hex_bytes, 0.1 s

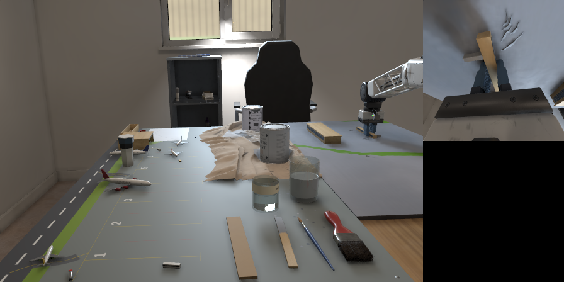R 710 395 1721, 0 100 9, -100 0 -2, 16. Camera 414, -1 23 97, 100 3 0

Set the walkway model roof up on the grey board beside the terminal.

7FF80B7FC800800800FF0
